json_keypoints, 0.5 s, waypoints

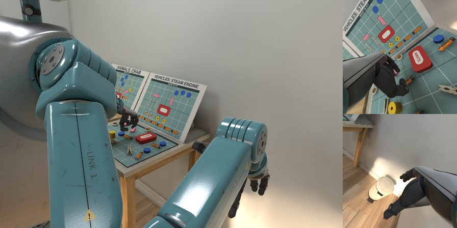R 351 -444 885, 0 0 -100, 100 0 0, 96, tips 15 -12 123, 21 106 124, 4 106 125. L 485 217 790, 0 0 -100, -98 -18 0, 13, tips 18 -27 106, 17 -67 107, 7 -44 74. Base. Camera -80 -613 1242, 67 66 -34, 71 -70 4
{"right": {"points": [350.3, -444.1, 1004.5, 292.5, -444.3, 884.4, 408.5, -444.2, 884.6], "thumb": [15.0, -11.9, 123.1], "index": [21.2, 105.6, 124.3], "middle": [4.0, 106.2, 125.3]}, "left": {"points": [485.0, 216.1, 909.8, 468.8, 213.6, 789.8, 501.4, 219.7, 789.9], "thumb": [17.8, -26.9, 106.3], "index": [17.4, -66.6, 107.4], "middle": [6.5, -43.6, 74.4]}, "base": [0.0, 0.0, 0.000]}

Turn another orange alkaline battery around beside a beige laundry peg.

{"right": {"points": [350.6, -444.3, 1004.2, 292.8, -444.4, 884.1, 408.8, -444.4, 884.3]}, "left": {"points": [483.7, 216.4, 866.3, 467.7, 213.8, 746.3, 500.4, 219.9, 746.4], "thumb": [17.8, -26.7, 106.3], "index": [17.4, -66.7, 107.4], "middle": [6.5, -43.7, 73.8]}, "base": [0.0, 0.2, 0.000]}
